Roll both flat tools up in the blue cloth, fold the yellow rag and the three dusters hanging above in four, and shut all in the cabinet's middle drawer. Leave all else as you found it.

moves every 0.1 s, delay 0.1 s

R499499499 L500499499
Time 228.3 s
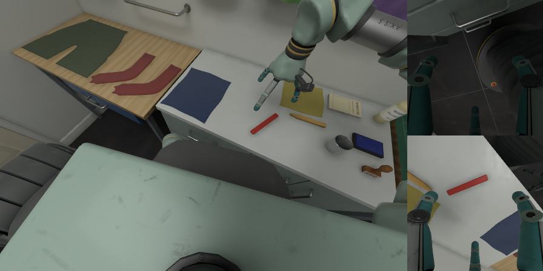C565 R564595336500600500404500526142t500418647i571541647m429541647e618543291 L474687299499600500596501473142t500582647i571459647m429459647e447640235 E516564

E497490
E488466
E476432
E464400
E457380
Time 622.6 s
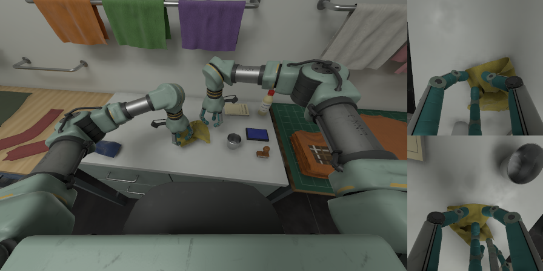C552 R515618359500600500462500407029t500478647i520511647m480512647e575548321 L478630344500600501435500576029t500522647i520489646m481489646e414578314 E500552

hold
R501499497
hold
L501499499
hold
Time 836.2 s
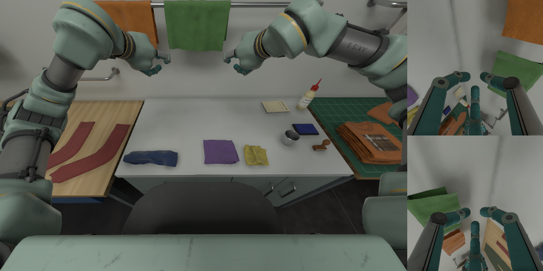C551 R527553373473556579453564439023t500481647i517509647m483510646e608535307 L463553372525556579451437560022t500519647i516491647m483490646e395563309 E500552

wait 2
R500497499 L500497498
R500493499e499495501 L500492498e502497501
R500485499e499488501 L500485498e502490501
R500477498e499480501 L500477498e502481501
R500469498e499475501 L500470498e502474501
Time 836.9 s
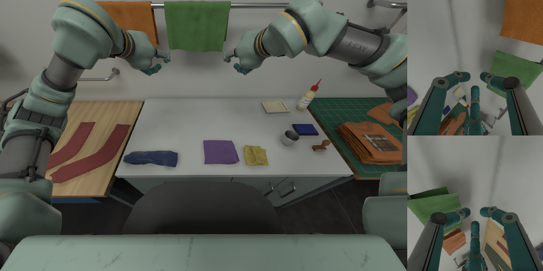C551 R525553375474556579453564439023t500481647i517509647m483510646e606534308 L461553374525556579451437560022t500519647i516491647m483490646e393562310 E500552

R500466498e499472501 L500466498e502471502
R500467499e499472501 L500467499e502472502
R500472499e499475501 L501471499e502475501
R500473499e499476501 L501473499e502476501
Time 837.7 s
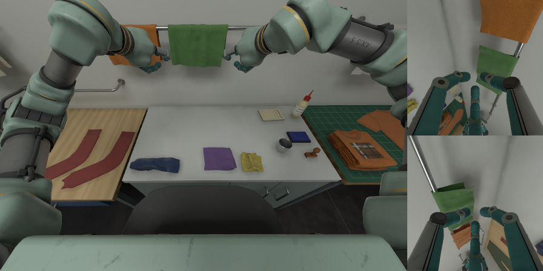C552 R524550371473556579453564439023t500481647i517509647m483510646e606532305 L460550370525556579451437560022t500519647i516491647m483490646e393560307 E500552

R500477499e499480501 L500477499e501481500
R500477499e499480501 L500478499e502481500
R500476499e499479501 L500476499e502480501
R500477498e499480501 L500477498e502481501
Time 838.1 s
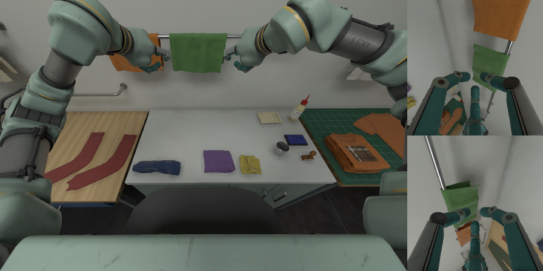C552 R526544371474556579452564439023t500481647i517509647m483510646e607526304 L462544371525556579451437560022t500519647i516491647m483490646e394553308 E500552

R500479498e499481501 L500478498e502482501
R500480498e499482501 L500479498e502483500
R500480499e500482502 L500480498e502483500
R500483499e500483502 L500483499e501485499
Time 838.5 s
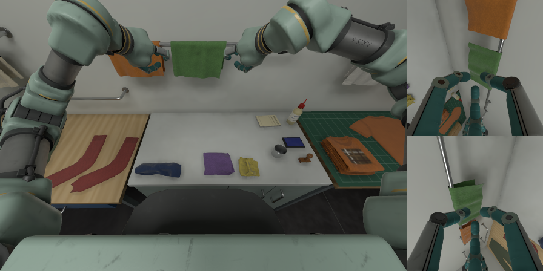C552 R528554372473556579453564439023t500481647i517509647m483510646e609536306 L464554372525556579451437560022t500519647i516491647m483490646e397564308 E500552

hold
L500495498
hold
hold
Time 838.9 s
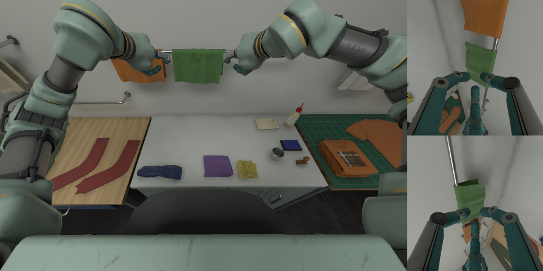C552 R526552372474556579452564439023t500481647i517509647m483510646e607534305 L462552372525556579451437560022t500519647i516491647m483490646e394562308 E500552

hold
hold
R500497498
Lt500506499i504497499m495497500
Lm493496501
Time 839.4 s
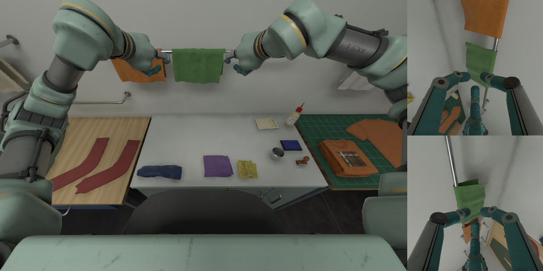C552 R526552372474556579452564439023t500481647i517509647m483510646e607534305 L461552371525556579451437560025t500521647i517490647m482490646e394562308 E500552

Lt500507499i505497499m493496501
Lt500509500i506497500m492495501
Lt500508501i507496501m492495501
Li507496501m492495501
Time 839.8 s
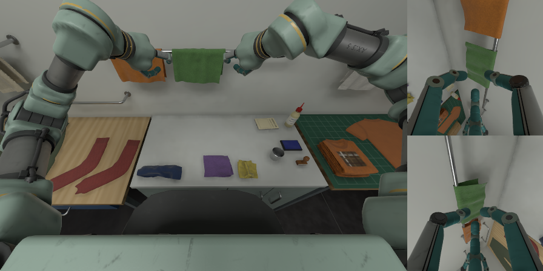C552 R526552372474556579452564439023t500481647i517509647m483510646e607534305 L461552371525556579451437560044t500531646i524486646m473484647e394562308 E500552

Li506497500m492496500
Lt500501500i503498500m493496500
Lm493496500
Lm493496500
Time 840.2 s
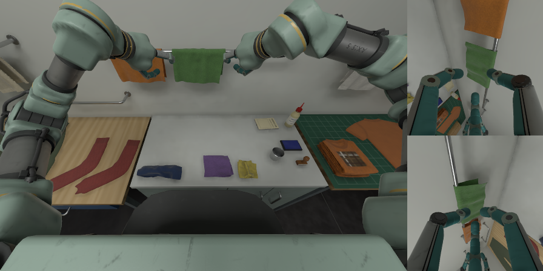C552 R526552372474556579452564439023t500481647i517509647m483510646e607534305 L461552371525556579451437560056t500534647i529483646m465480648e394562308 E500552

Lm493496499
Lm493496499
Lm493496499
hold
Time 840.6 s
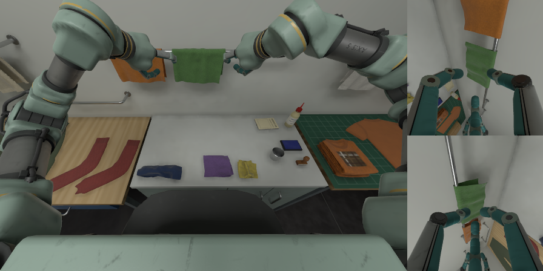C552 R526552372474556579452564439023t500481647i517509647m483510646e607534305 L461552371525556579451437560063t500534647i529483646m456475647e394562308 E500552

hold
hold
L501498498
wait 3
Rt500493499i504503499m495503499
Rm493504501
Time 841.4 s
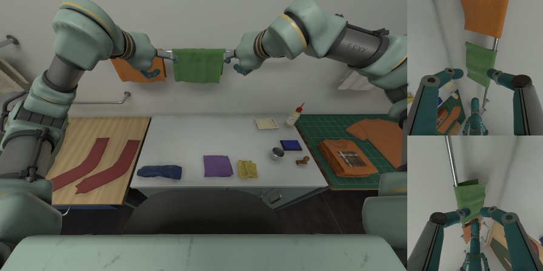C552 R526552372474556579452564439023t500481647i517509647m483510646e607534305 L462552371525556579451437560065t500534647i529483646m453473647e394562308 E500552

Rt500492500i504503499m492504501
Rt500490501i506504500m492505502
Ri507504501m492505501
Ri507504501m492504501
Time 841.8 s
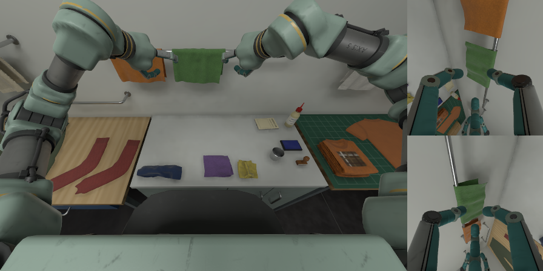C552 R526552372474556579452564439043t500469647i523514646m474515648e607534305 L462552371525556579451437560065t500534647i529483646m453473647e394562308 E500552

Rm493504500
Rm493504500
Ri502501500m493504500
Rm493504500
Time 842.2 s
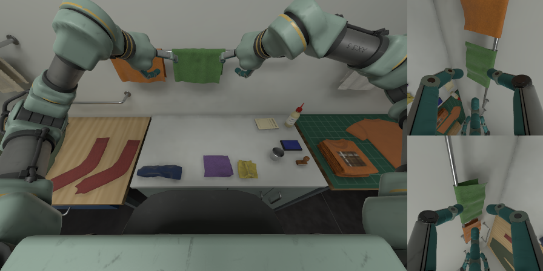C552 R526552372474556579452564439055t500466647i528517647m465520648e607534305 L462552371525556579451437560065t500534647i529483646m453473647e394562308 E500552

Rm493504499
Rm493504499
Rm493504499
hold
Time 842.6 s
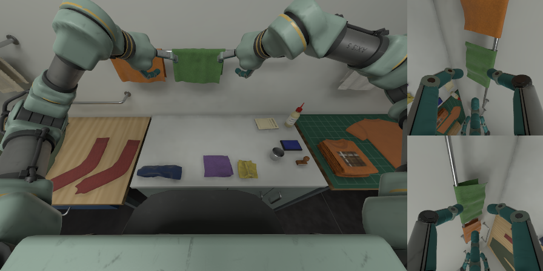C552 R526552372474556579452564439063t500466647i529517647m457525647e607534305 L462552371525556579451437560065t500534647i529483646m453473647e394562308 E500552

R498498500501500500500 L502496501
R496498504502500500500 L504491507498500500500
R492497510503500500500 L508484516495500500500
R488496516504500501500 L512478525492500500500
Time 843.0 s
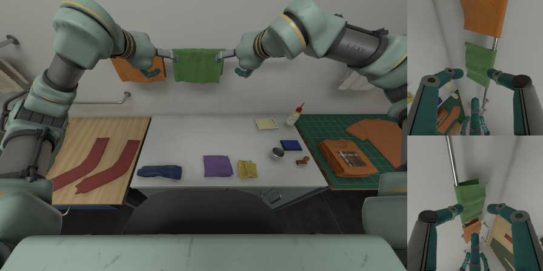C552 R525551373474555579452564440065t500466647i529517647m453527647e606534306 L462550373525556579451437561065t500534647i529483646m453473647e396560310 E500552

R485496521505500501500 L515476532490500500500
R484497523505500501500 L515477535489500500500
R485497524506500500500 L514480535489500500500
R486497524506500500500 L513483533489500499500
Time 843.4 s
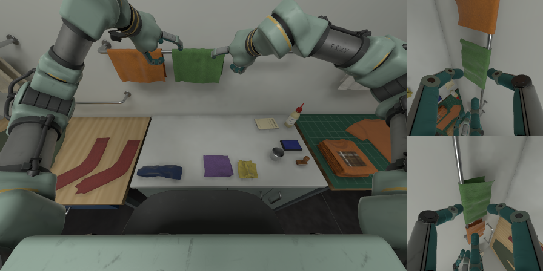C552 R521551379473551582452566443065t500466647i529517647m453527647e602535309 L466545382525564573451444567065t500534647i529483646m453473647e403552315 E500552

R488497524506500500500 L511487531489499499500
R491498524506500500500 L509490530489499499500
R493498524506500500500 L507493529489500500500
R496499523506500500500 L506495528488500500500
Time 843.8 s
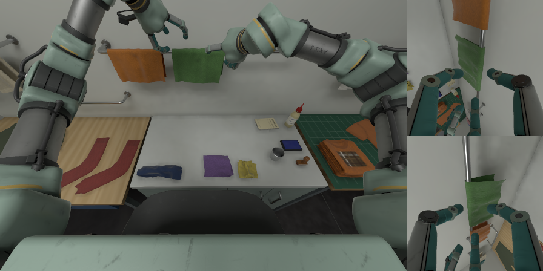C552 R516550388473546585452570447065t500466647i529517647m453527647e596538313 L470541394525574562451454574065t500534647i529483646m453473647e418541320 E500552

R498502523506500500500 L504499526490500500500
R499506523506500500500e491513506 L502504524492500500500
R500509523505500500500 L500512521495499500500
R499513522505500500500 L499521519497499500500
